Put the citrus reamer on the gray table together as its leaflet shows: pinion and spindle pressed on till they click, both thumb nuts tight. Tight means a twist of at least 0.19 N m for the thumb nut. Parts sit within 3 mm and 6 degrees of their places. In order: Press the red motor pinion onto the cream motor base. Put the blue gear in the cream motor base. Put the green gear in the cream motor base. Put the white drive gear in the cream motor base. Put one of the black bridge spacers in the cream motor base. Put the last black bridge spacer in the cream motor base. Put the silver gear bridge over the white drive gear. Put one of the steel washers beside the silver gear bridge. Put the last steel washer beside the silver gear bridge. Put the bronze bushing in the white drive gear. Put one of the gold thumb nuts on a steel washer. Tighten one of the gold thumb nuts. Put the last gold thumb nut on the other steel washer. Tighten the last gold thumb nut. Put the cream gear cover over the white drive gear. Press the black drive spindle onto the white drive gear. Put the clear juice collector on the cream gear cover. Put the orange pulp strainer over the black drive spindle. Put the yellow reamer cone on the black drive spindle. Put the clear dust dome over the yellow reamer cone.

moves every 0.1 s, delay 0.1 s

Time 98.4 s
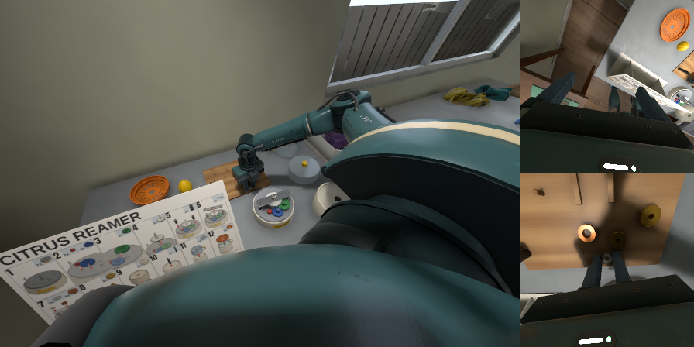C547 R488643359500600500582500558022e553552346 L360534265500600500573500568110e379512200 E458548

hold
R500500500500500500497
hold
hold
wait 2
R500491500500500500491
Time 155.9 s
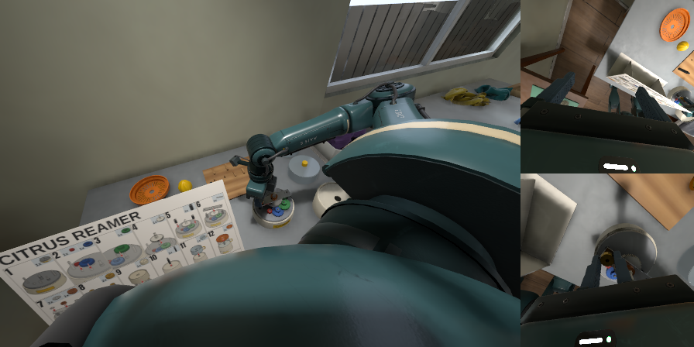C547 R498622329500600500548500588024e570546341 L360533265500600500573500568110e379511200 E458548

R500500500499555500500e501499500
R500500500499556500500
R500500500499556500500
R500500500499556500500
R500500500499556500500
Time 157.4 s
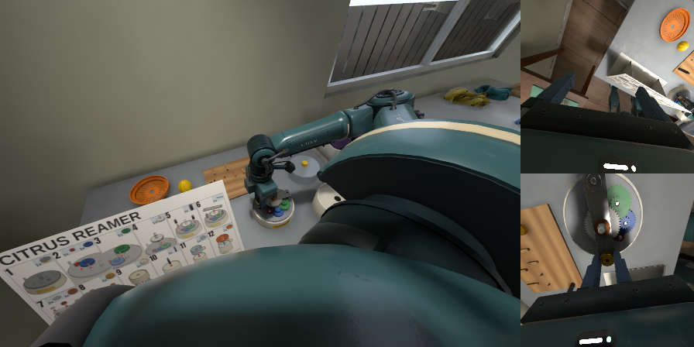C547 R499622329500600500557500418029e570549341 L360534265500600500573500568110e379511200 E458548

R500500500501444500500e500496501
R500500500501444501500
R500500500501445500500
R500500500501444500500
R500500500501444500500e498494502
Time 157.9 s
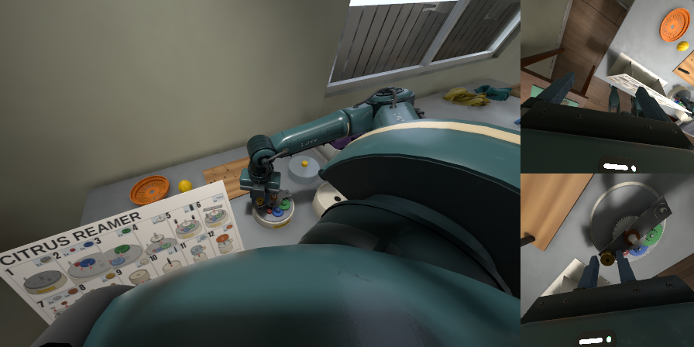C547 R498622329499600501600501508031e570548341 L360534265500600500573500568110e379512200 E458548

R500500500500445500500
R500499500501445500500
R501500500501444500500
R500500500501444500500
R500500500500448500500
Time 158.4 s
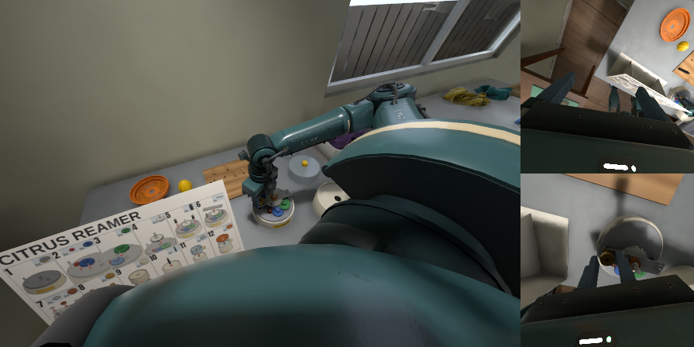C547 R499622329499600500553500585031e570546341 L360533265500600500573500568110e379511200 E458548

R500500500500467500500
hold
hold
R500500500500500500500
hold
R500500500500504500469
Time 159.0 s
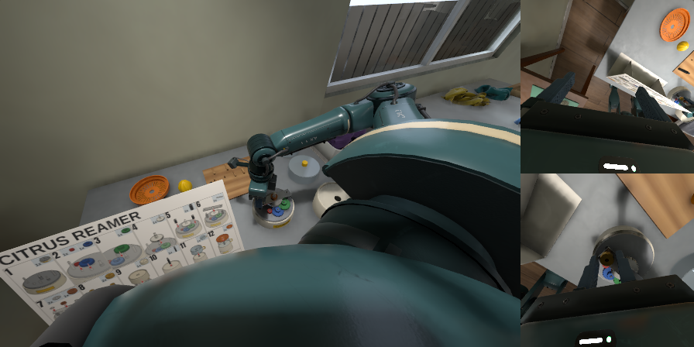C547 R499621329499600500516500599031e570546341 L360533265500600500573500568110e379511200 E458548

R500500500500523500500
R500500500500544500500e499500500
R500500500499555500500
R500500500499557500500
R500500500499556500500
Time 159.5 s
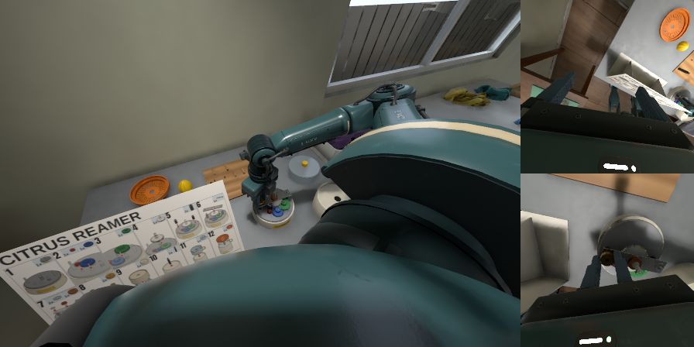C547 R499622329499600500573500569025e570546341 L360534265500600500573500568110e379511200 E458548

R500500500499554500500
R500500500499541500500
R500500500500482500500
hold
hold
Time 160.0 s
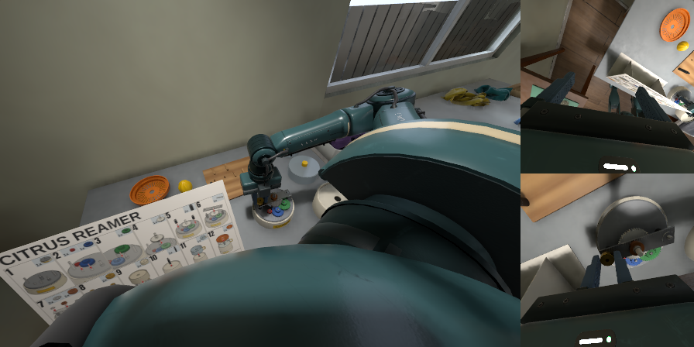C547 R499622329500600500592500540024e570548341 L360534265500600500573500568110e379511200 E458548

hold
hold
R500500500500510500500
R500500500500520500500
R500500500500524500500
R500500500500525500500
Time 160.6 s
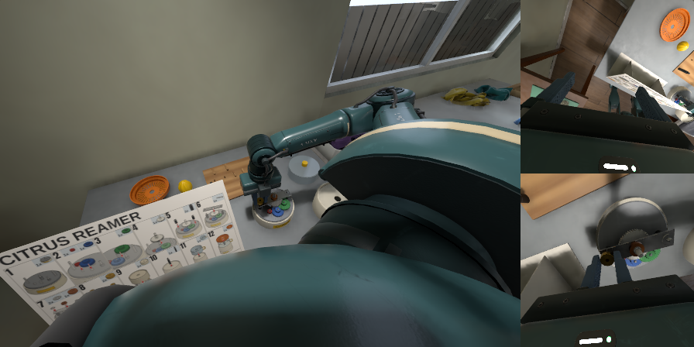C547 R499622329500600500597500523024e570548341 L360534265500600500573500568110e379511200 E458548

R500500500500525500500
R500500500500523500500e500497501
R500500500500513500500
R500500500500505500500
hold
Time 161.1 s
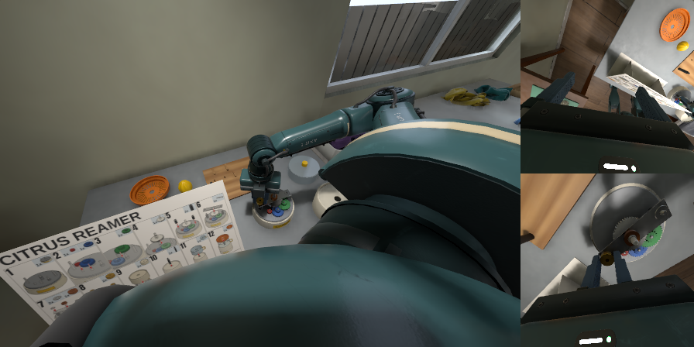C547 R499622329500600501599500489024e570548341 L360534265500600500573500568110e379511200 E458548

hold
R500500500500501501515
R500500500500501501508
hold
hold
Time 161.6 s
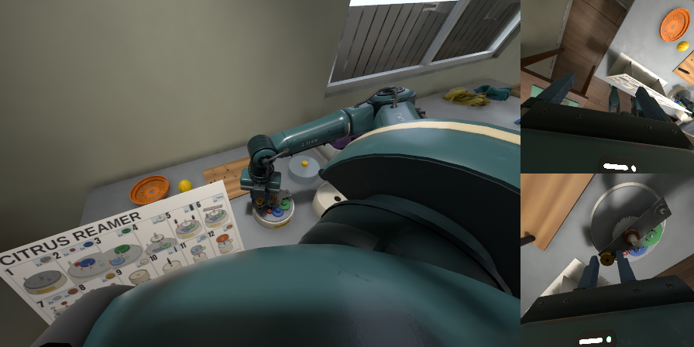C547 R499622329499600501599501488031e571548341 L360534265500600500573500568110e379511200 E458548

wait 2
R500492500
R500484501500499499504
R499483505500495499500
R499487511500489500500
R498494522499480500500
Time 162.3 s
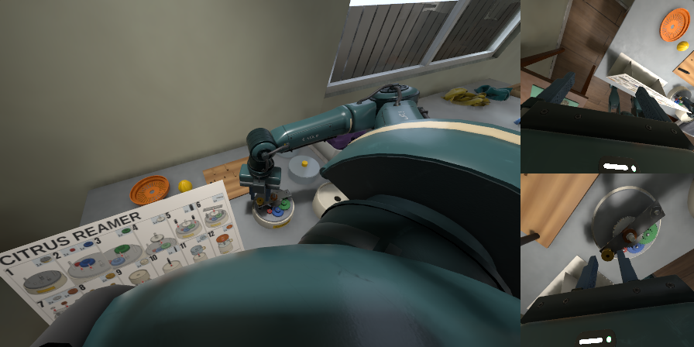C547 R498616330500600501600501493035e571546341 L360534265500600500573500568110e379512200 E458548

R497501532500471500500
R496507540500463500500
R496511545500458500500
R495515547500456501500
R495518548501455501500
